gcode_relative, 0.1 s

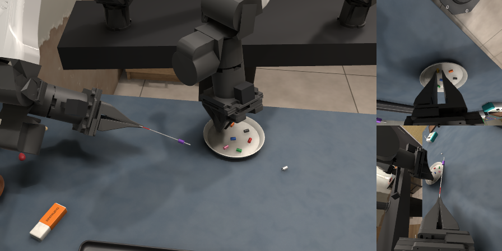R 443 -227 72, -15 86 -49, 64 -29 -71, 0. L 394 -69 19, 23 17 -96, -56 83 1, 12. Camera 913 -154 525, -72 3 -70, 3 100 1

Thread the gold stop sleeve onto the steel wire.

T2 G91 G1 X0.0 Y0.0 Z-0.6 A0.0 B0.0 C0.0 S0.0
